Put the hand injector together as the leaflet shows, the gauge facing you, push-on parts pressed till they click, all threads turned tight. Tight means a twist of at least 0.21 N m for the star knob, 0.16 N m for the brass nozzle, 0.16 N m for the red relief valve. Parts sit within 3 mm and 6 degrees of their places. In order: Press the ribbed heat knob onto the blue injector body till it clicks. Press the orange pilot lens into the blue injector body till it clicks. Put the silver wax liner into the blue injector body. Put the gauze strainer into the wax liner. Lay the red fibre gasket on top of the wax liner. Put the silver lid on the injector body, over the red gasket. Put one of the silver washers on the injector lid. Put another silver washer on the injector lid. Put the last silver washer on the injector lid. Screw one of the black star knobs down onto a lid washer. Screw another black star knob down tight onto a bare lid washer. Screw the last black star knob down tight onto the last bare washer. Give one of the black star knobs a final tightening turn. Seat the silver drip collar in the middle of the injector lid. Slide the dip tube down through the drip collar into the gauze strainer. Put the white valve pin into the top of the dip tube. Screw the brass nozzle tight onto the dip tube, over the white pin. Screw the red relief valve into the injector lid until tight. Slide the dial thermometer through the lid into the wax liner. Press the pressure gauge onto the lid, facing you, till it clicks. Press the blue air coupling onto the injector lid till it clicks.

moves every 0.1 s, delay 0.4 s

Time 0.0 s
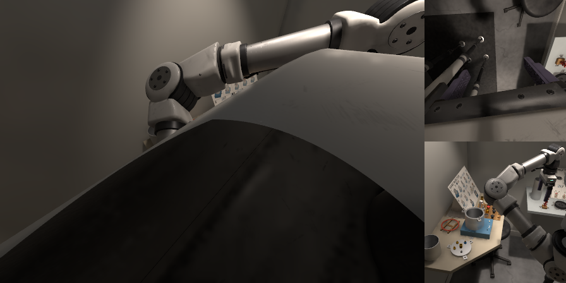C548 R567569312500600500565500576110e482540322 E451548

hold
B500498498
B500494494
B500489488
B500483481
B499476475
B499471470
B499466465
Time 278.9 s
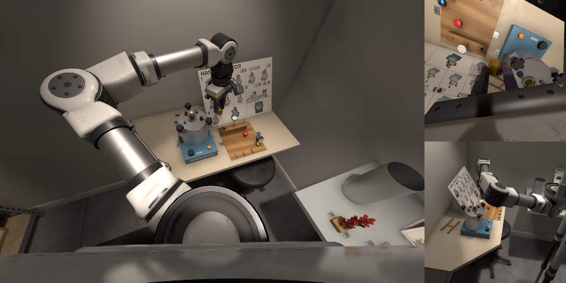C555 R505602362500600501454501411027e437545300 E499555

R473503498500475501500
R483507498500484501500
R492507499500492500500
hold
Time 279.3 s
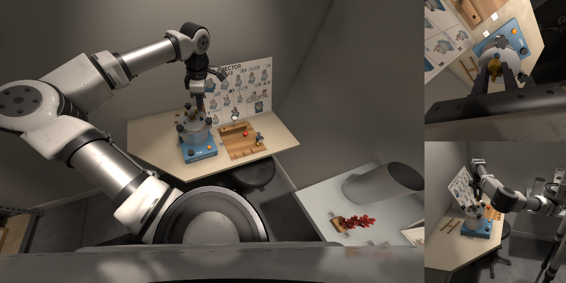C555 R485597360500600500516500401027e430545289 E499555

hold
hold
hold
R500502500
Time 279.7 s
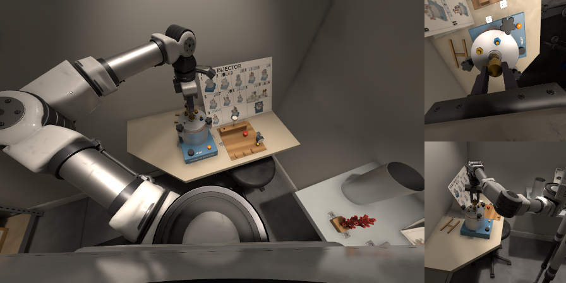C555 R481599359500600500531500405027e428545286 E499555

R500504500
R500505500
R500505500
R500506500
R500506500
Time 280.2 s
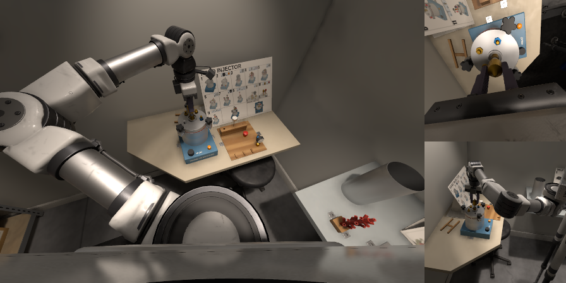C555 R481601360500600500531500405027e428545286 E499555

R500506500
R500506500
R500506500
R500506500
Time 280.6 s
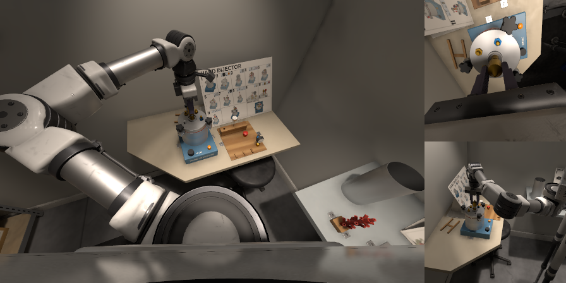C555 R481603360500600500531500405027e428546287 E499555

R500506500
R500505500
R500500500
hold
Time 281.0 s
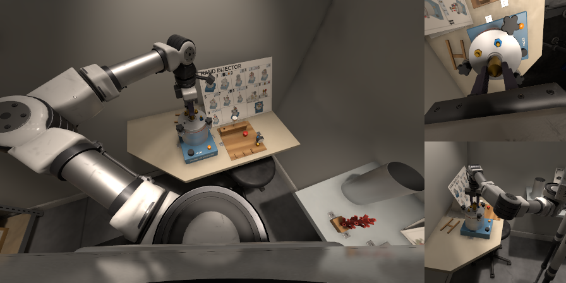C555 R481605360500600500531500405027e427547287 E499555

hold
hold
hold
hold
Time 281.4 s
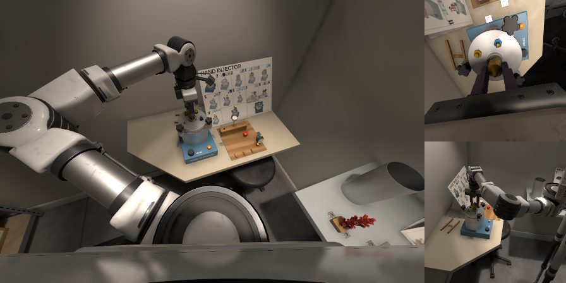C555 R481605360500600500531500405027e427547287 E499555

R500500500500522500500
R500501500500543500500
R500501500499555500500
R500501500499555500500
R500501500500556500500
R500501500500556500500
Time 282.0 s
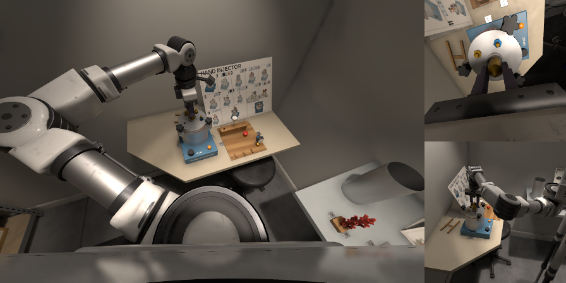C555 R481605360500600500512500401027e427549287 E499555

R500501500499556500500e498516504
R500501500499555500500
R500501500500555500500
R500501500500556500500
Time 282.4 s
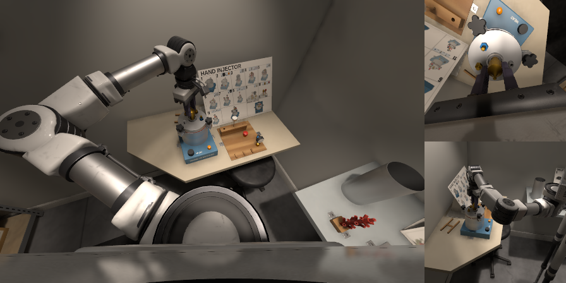C555 R481606360500600500440500420027e426554288 E499555

R500501500500556500500
R500501500500556500500e500497499
R500501500500556500500
R499501500500556500500
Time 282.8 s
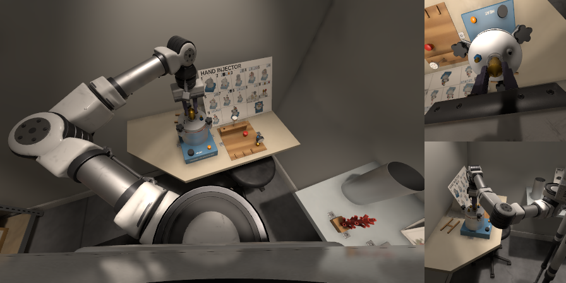C555 R481605360500600500400500495027e425560290 E499555

R499501500499556500500
R499500500500555500500e500498499
R499501500500555500500e501493499
R499501500500556500500
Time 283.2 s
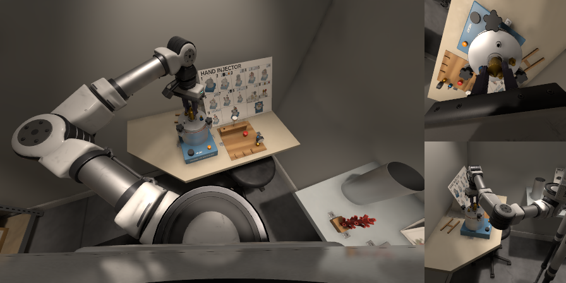C555 R481606360500600500420500559027e425561290 E499555

R499500500500556500500
R499500500500556501500e500503501
R499501500500556500500e501492499
R499501501500555500500
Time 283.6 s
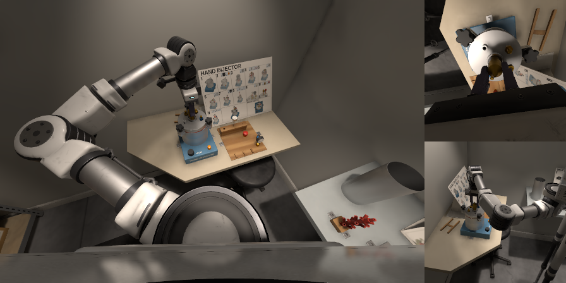C555 R481606360501600500484500599027e425561290 E499555

R499501501500555500500
R499500501500556500500
R499501501500556500500e501496500
R499501501500556500500e501492499
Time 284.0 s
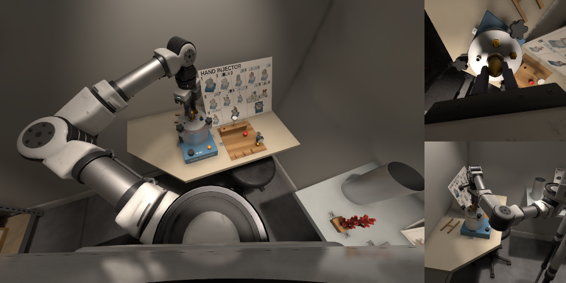C555 R481606360501600500566499575027e425560290 E499555

R499501501500556500500
R499500501500552500500
R499500501500534500500
hold
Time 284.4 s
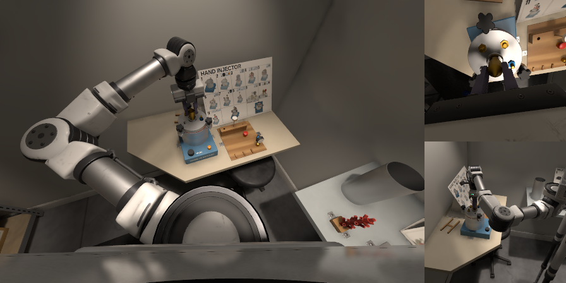C555 R481606360501600500599499517027e425560290 E499555

hold
R500500501500500500500
hold
R500500500
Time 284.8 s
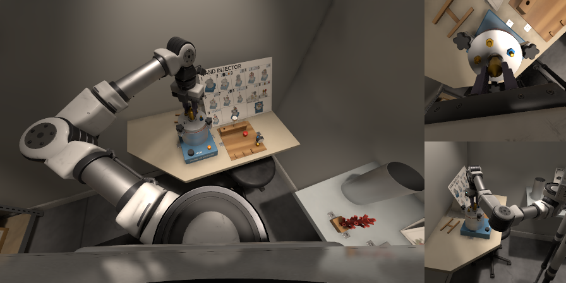C555 R481606359500600500591499459027e425563290 E499555

hold
hold
hold
R500500500500500500510
R500500500500500500506
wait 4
